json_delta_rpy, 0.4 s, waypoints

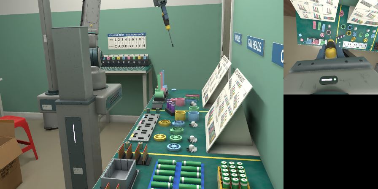R 336 -369 1325, -2 -27 -96, -98 -18 7, 31. Base. Camera -1285 -549 1285, 95 20 -24, 20 -98 -4

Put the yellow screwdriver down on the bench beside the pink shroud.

{"arm": {"position": {"x": -36.4, "y": -46.8, "z": -12.1}, "rotation": {"roll": -1.5, "pitch": 9.1, "yaw": 27.7}, "grip": 0.00}}
